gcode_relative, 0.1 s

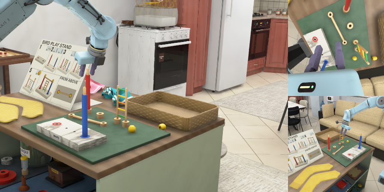R 674 76 984, 7 41 -91, 99 -17 0, 36. Camera -306 -1060 1311, 72 64 -27, 67 -74 3

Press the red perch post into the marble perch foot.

G91 G1 X16.7 Y17.0 Z-1.8 A0.2 B0.0 C-1.0 S35.5
